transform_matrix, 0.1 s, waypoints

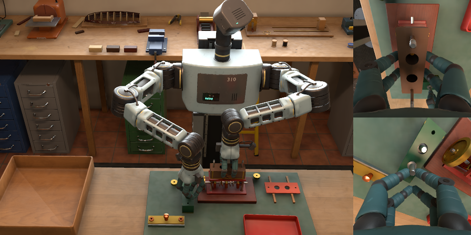R 499 -121 952, -1 2 -100, -54 84 2, 5, tips 19 -10 130, 19 11 131, -19 5 130, -19 -4 130. L 413 14 986, 0 0 -100, 100 1 0, 35, tips 19 26 130, 19 -26 131, -19 -26 131, -19 26 131. Base. Camera 1526 -147 2026, -81 -2 -59, -2 100 0
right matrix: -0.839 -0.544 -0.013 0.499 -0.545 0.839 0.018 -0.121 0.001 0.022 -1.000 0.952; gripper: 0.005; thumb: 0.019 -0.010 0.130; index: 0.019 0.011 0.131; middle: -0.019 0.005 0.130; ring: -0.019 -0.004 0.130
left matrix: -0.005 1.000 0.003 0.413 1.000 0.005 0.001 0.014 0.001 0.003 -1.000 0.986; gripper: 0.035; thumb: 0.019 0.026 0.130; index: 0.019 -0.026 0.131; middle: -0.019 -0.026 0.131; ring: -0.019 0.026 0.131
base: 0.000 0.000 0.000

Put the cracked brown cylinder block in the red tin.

right matrix: -0.838 -0.545 -0.019 0.499 -0.545 0.838 0.019 -0.122 0.006 0.026 -1.000 0.942; gripper: 0.000; thumb: 0.019 0.011 0.120; index: 0.019 -0.022 0.109; middle: -0.019 -0.024 0.109; ring: -0.019 0.025 0.109
left matrix: -0.005 1.000 0.006 0.413 1.000 0.005 -0.006 0.014 -0.006 0.006 -1.000 0.986; gripper: 0.021; thumb: 0.019 0.004 0.122; index: 0.019 0.007 0.116; middle: -0.019 0.007 0.116; ring: -0.019 -0.006 0.117
base: 0.000 0.001 0.001
